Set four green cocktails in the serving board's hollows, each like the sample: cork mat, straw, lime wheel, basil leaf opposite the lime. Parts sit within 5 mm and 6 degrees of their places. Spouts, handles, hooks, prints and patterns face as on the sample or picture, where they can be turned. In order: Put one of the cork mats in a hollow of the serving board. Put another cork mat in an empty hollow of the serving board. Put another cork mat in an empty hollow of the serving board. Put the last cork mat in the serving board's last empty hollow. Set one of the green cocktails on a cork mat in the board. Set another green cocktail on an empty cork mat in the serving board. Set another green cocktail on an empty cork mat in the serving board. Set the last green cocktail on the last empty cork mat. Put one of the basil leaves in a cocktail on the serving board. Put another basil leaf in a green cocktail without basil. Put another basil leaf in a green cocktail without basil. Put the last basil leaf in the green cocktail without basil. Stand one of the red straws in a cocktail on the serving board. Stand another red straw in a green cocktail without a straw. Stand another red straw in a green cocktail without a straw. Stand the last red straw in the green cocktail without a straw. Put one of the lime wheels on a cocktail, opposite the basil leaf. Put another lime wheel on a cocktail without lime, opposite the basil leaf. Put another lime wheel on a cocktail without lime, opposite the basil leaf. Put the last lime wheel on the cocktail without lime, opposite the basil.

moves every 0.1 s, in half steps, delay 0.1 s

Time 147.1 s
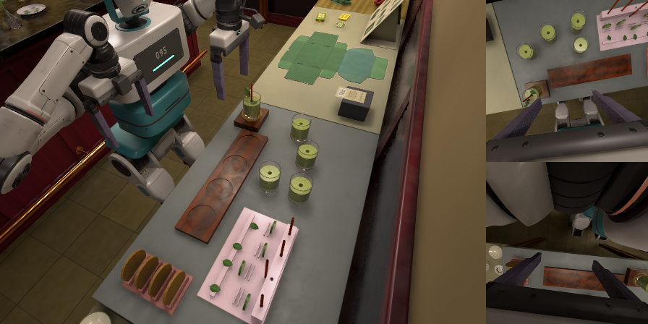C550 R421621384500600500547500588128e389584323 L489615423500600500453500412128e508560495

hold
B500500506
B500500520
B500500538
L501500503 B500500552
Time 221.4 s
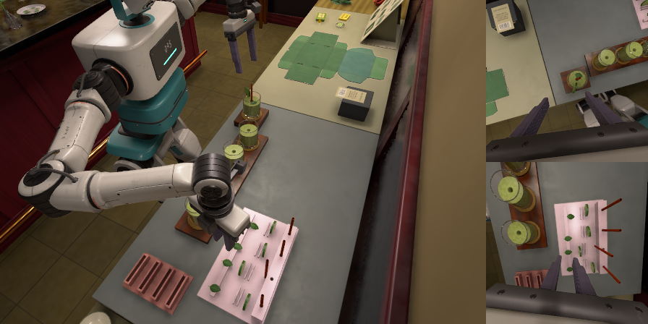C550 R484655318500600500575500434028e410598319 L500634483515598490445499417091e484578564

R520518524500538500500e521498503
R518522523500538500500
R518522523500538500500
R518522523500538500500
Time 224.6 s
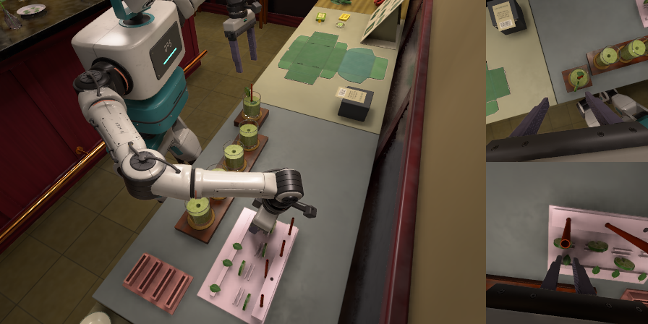C550 R503683342475596513454500411028e446606333 L500634484514598490445500416091e484578564

R499508502
hold
R500500500
R500500500500500500481
hold
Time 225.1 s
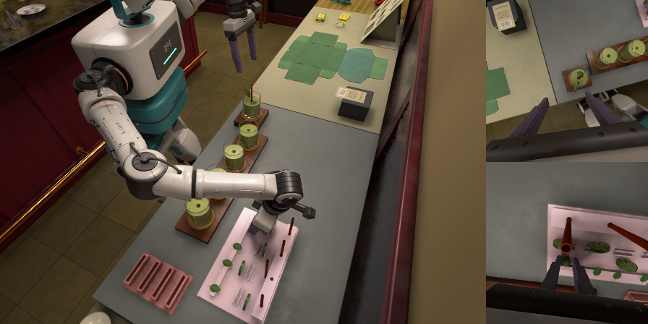C550 R503685342474596513454500411028e447607334 L500634484514598490445500416091e484578564

R500500500
hold
hold
hold
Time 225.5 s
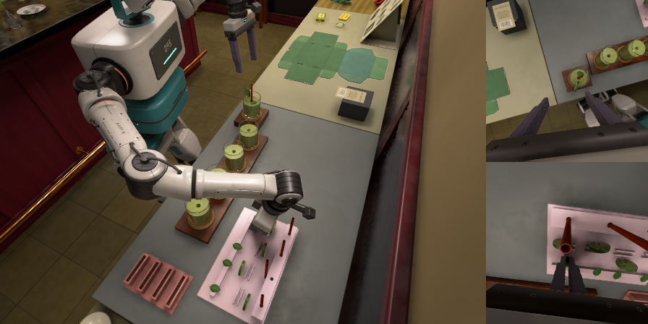C550 R503685342474596513454500411008e447607334 L500634484514598490445500416091e484578564

R500498500
R501482503
R500464511501500498500
R500450535500500496500
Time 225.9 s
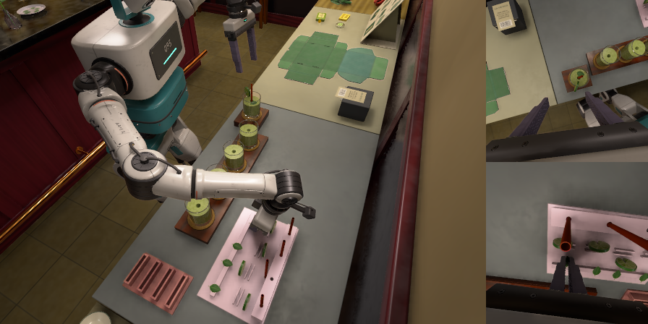C550 R503683342474596513454500411008e447606334 L500634483514598490445500416091e484578564

R499446561498500495500
R498448582496500494500
R497456595496500494500
R497460599497500492500e510476507 Le498500499
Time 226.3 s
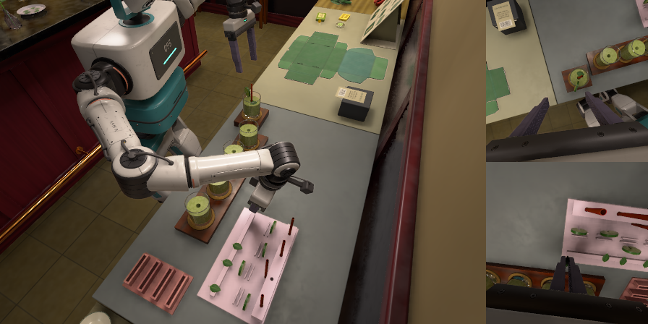C550 R503672354478597512455500411008e444602332 L500634483514598490445500416091e484578564

R499460600497498492500
R499460600497498492500
R499460600497500492500
R498466602497500492500
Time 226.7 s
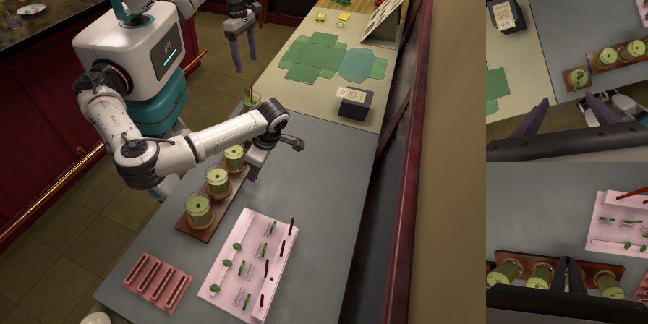C550 R502663376484598508455500410008e447597334 L500634484514598490445500416091e483578564

R499472605497500492500
R499478605497500492500
R499480605497498492500
R498480607497498492500
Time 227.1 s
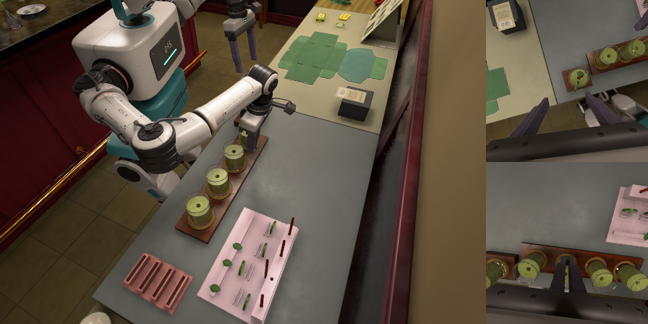C550 R502657399491599505455500411008e456593342 L500634483514598490445500416091e483578564

R499482605497500492500
R498490598497500492500
R497498584497498492500
R497512556499498493500
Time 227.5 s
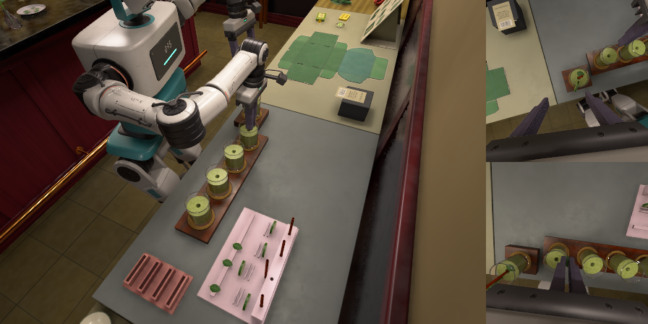C550 R502653421497600501456500410008e466589355 L500634484514598490445500416091e484578564

R498522528500500496500e510500518
R498522510
R498514504
hold
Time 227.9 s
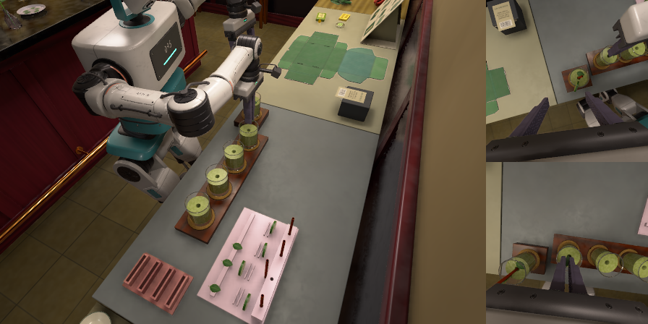C550 R501656429500600500457500410008e470589361 L500634483514598490445500416091e483578564

hold
hold
R501510498
R501522498
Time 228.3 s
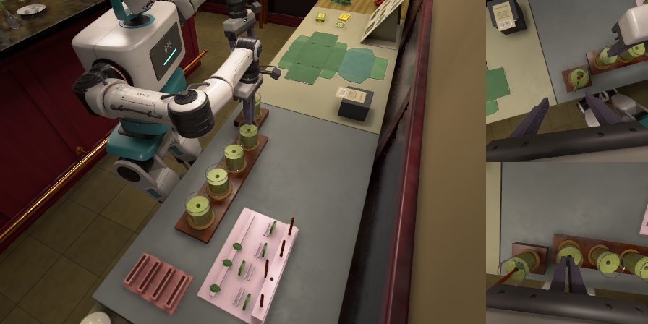C550 R501657430500600500456500410008e470590361 L500634483514598490445500416091e483578564

R501530498
R500532500
R500524500
R500514500500500500515
